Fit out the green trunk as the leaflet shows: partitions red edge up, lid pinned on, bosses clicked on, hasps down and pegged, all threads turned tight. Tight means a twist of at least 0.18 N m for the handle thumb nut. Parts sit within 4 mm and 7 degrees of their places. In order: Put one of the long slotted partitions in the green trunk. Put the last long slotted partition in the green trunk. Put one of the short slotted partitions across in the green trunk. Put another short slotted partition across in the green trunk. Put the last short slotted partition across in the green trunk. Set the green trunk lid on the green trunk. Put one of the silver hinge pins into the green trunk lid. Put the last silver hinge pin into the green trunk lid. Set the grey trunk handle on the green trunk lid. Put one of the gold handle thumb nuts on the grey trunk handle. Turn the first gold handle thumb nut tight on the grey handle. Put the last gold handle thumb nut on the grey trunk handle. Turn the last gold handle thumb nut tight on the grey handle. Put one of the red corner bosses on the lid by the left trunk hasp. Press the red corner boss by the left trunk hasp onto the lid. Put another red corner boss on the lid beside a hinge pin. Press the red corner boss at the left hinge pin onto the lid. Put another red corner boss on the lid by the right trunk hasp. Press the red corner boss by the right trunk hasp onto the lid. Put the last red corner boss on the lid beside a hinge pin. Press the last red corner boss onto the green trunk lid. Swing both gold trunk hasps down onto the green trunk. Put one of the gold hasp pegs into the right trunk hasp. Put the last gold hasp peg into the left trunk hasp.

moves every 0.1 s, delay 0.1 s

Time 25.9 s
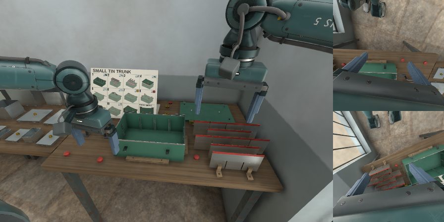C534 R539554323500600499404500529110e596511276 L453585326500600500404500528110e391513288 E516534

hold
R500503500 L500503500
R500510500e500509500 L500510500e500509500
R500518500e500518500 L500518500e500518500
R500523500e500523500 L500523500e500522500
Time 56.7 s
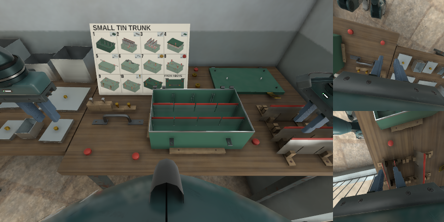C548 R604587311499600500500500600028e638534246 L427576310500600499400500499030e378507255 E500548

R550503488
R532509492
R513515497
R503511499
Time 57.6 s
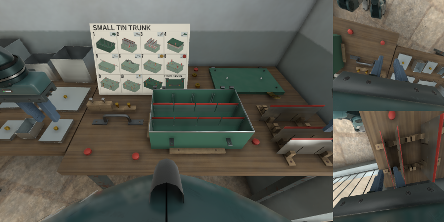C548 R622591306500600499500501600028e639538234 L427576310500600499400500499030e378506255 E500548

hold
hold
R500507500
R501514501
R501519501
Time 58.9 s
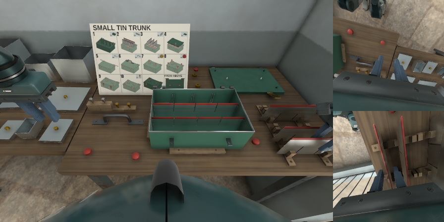C548 R622604306500600499501501600028e639538235 L427576310500600499400500499030e378506255 E500548

hold
hold
hold
hold
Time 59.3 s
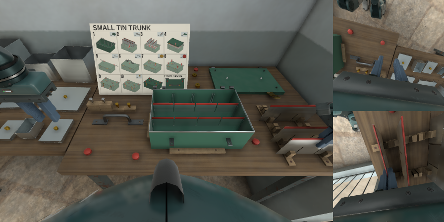C548 R622604306500600499501501600002e639538235 L427576310500600499400500499030e378506255 E500548

hold
hold
R500492501
R500483501
R500476501
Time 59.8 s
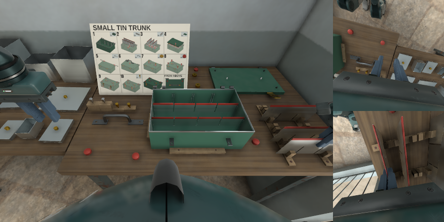C548 R622603306500600498500502600001e639538235 L427576310500600499400500499030e378506255 E500548

R500471501
R500461501
R498452501
R488451503500495500500
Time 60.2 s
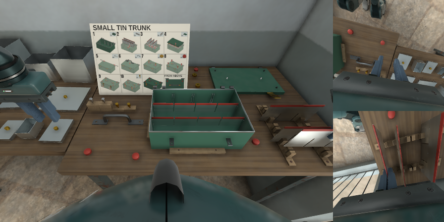C548 R622589306500600499500501600001e639538234 L427576310500600499400500499030e378506255 E500548

R475459507500488500500
R458476512500480500500
R445492515500474500500
R440500517500472501500e492486539
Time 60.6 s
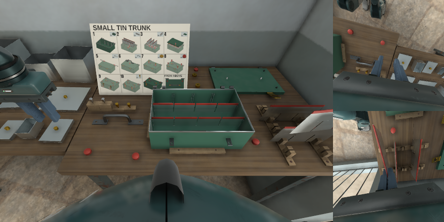C548 R611572310500600499483501599001e638534242 L427576310500600499400500499030e378506255 E500548

R439500517500472501500e488484544
R440500517500472500500e484484546
R439501516500472501500
R439500517500471501500
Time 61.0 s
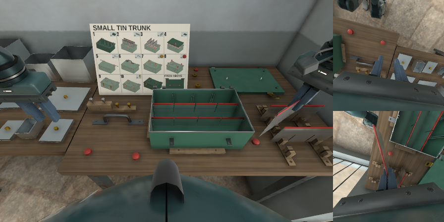C548 R589572316500600499448501586001e633528261 L427576310500600499400500499030e378506255 E500548

R440500517500472501500
R440500516500472501500e465489546
R441500516500472500500e461489543
R440500517501472500500
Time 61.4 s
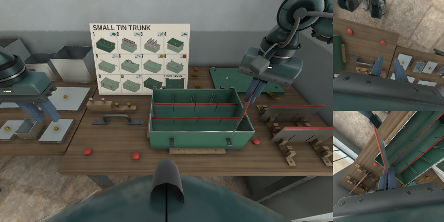C548 R562572323500600499417501555001e620523283 L427576310500600499400500499030e378506255 E500548

R439500516501472501500
R440500516500472501500
R441500516500472501500
R445500515501474501500
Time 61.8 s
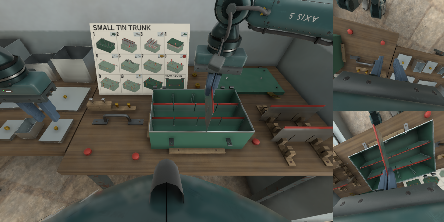C548 R532572331501600499400501510001e599521300 L427576310500600499400500499030e378506255 E500548

R452501514501477501500
R469505509501485500500e469500510
R485509505500493500500
R496507502
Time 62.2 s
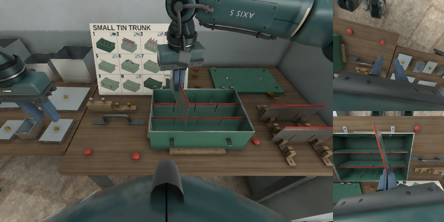C548 R512573337500600499403500476001e581522308 L427576310500600499400500499030e378506255 E500548

hold
hold
hold
hold
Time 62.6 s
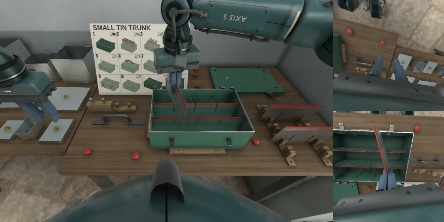C548 R511575337500600499403500475001e579522308 L427576310500600499400500499030e378506255 E500548

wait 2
R500501500501500500500
R500503500
R500504500
R500505500
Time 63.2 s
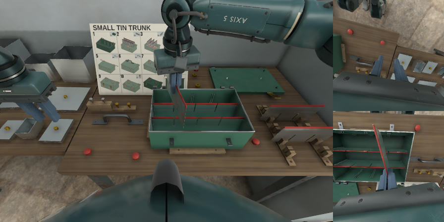C548 R511576337500600500403500475001e580523308 L427576310500600499400500499030e378506255 E500548

R500506500
R501506500500501500500
R501505500500507500500
R500504500500514500500
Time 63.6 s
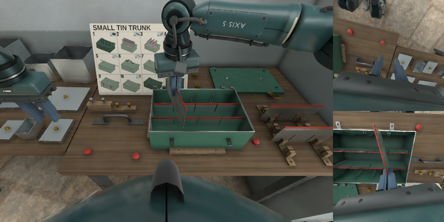C548 R511579337500600500403500477001e580524308 L427576310500600499400500499030e378506255 E500548

R500503500500517500500
R500503500500516500500
R500503500500510500500
R500503500
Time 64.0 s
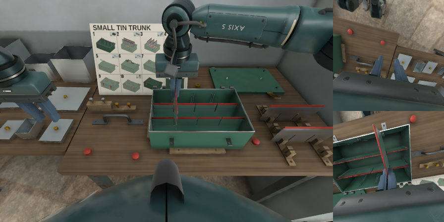C548 R511580337500600500400500500001e580524308 L427576310500600499400500499030e378506255 E500548

R500505499
R500508499
R500509500
R500508501
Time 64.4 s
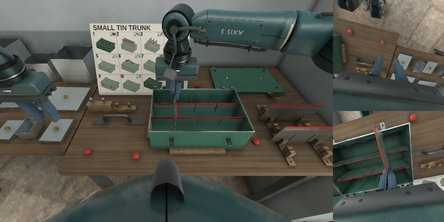C548 R511583337500600500400500501001e580525308 L427576310500600499400500499030e378506255 E500548

R500505500
hold
hold
hold
R500508500
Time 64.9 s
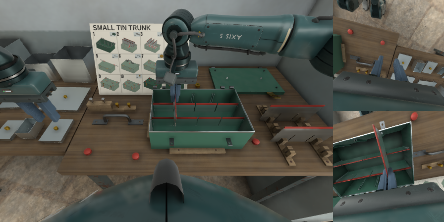C548 R511585337500600500400500501001e580527309 L427576310500600499400500499030e378506255 E500548

R500516500
R500518500
R500516500
R500513500
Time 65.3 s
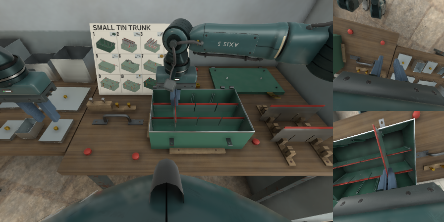C548 R511590337500600500400500501001e580529309 L427576310500600499400500499030e378506255 E500548

R500510500
R500505500
hold
hold
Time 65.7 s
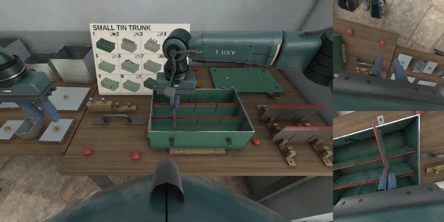C548 R511595337500600500400500501001e580532309 L427576310500600499400500499030e378506255 E500548

R500509500
R500517500
R500519500
R500516500
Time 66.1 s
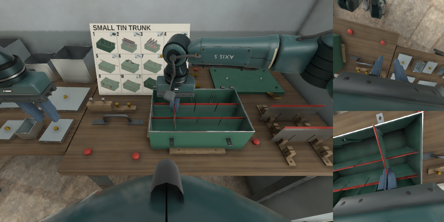C548 R511599337500600500400500501001e580534309 L427576310500600499400500499030e378506255 E500548

R500513500
R501510500
R500506500
R500502500
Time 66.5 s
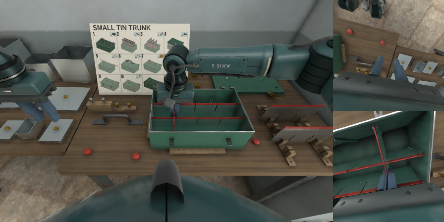C548 R511605337500600500400500501001e579537309 L427576310500600499400500499030e378506255 E500548

hold
hold
R500502500500500500519
hold
hold
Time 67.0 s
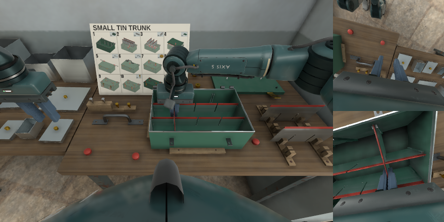C548 R511605337500600500400500501006e579537309 L427576310500600499400500499030e378506255 E500548

hold
hold
R500499500
hold
hold
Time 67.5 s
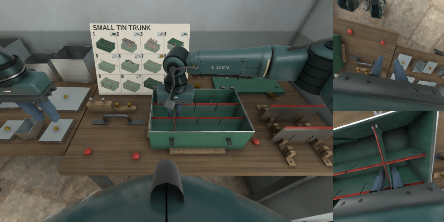C548 R511605337500600500400500501020e579537309 L427576310500600499400500499030e378506255 E500548

hold
R500489500
R501476500500500500508
R507462499500503500500e508477497
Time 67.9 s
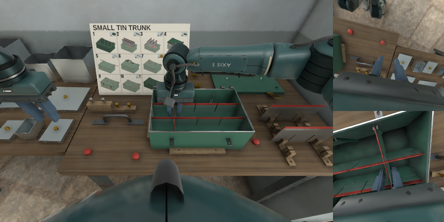C548 R511602337500600500400500501020e579536309 L427576310500600499400500499030e378506255 E500548

R516456497500507500500
R534468494500514500500
R552486491500520500500
R561497490499524500500
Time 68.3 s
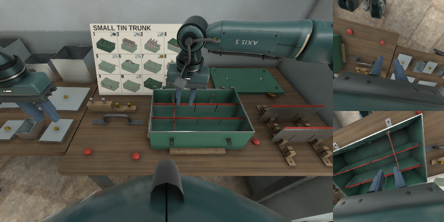C548 R522587335500600500401500516028e588527306 L427576310500600499400500499030e378506255 E500548

R561499490499525500500
R561500490500525500500
R562501489500525499500e544500463
R561501489499525499500e539499461
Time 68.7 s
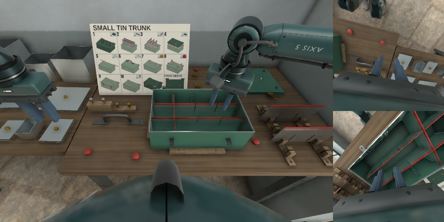C548 R549587330500600500414500552028e610528293 L427576310500600499400500499030e378507255 E500548

R560500490499524500500
R560500490499524500500
R562500489500525499500
R562500489500525499500
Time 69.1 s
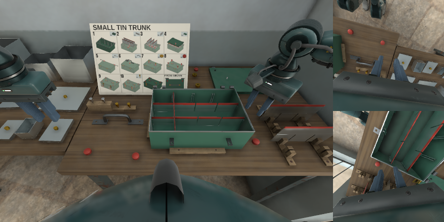C548 R576586326500600499440500580028e626529275 L427576310500600499400500499030e378506255 E500548

R561499489500524499500
R560499490499524500500
R560500490499525500500
R558501489500524499500
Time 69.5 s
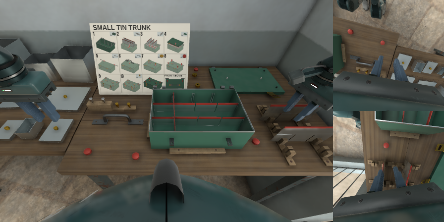C548 R602586321499600499474501596028e635533256 L427576310500600499400500499030e378506255 E500548

R553502490500521499500
R535509494500514499500
R516516497500506499500
R504512499
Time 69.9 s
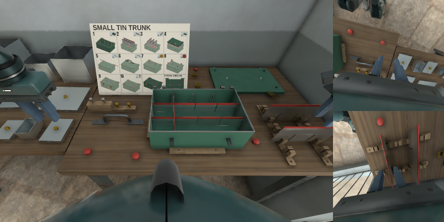C548 R620588318500600499499501600028e638535245 L427576310500600500400500499030e378506255 E500548

R501503500500500500500
hold
hold
hold
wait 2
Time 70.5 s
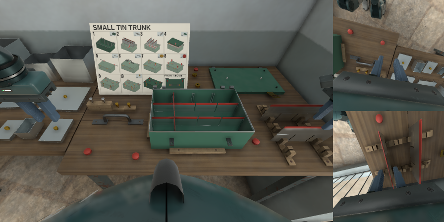C548 R622591317500600499500501600028e638536245 L427576310500600499400500499030e378506255 E500548

R500507501
R501514501
R501520500
R500523500
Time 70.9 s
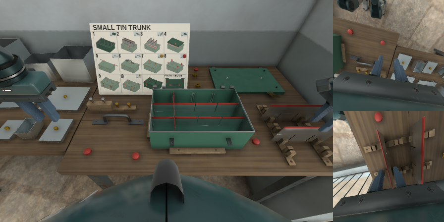C548 R622595317500600499500501600028e638536245 L427576310500600499400500499030e378506255 E500548

R500522500
R500517500
R500509500
hold
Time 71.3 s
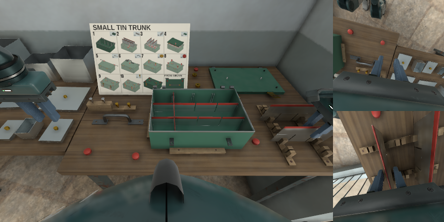C548 R622603317500600499500501600028e638537246 L427576310500600499400500499030e378506255 E500548

R500500500
R500500500500500500472
hold
hold
hold
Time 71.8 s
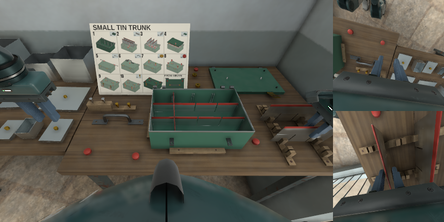C548 R622604317500600499500501600022e638537246 L427576310500600499400500499030e378506255 E500548

hold
hold
hold
hold
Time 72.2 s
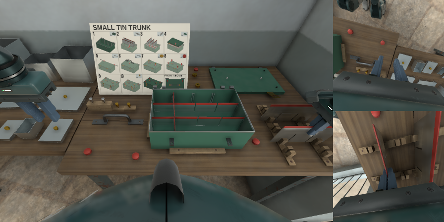C548 R622604317500600499500501600001e638537246 L427576310500600499400500499030e378506255 E500548

R500492499
R499483499
R499476499
R500470500
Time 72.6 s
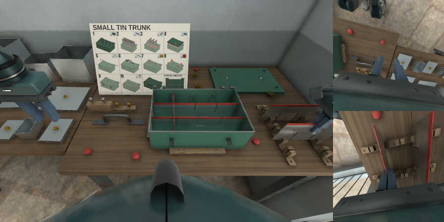C548 R622599317500600499500501600001e638537245 L427576310500600499400500499030e378506255 E500548

R501460500
R498451501500499500500
R487452503500493500500e498489509
R474459506500486500500e496487516
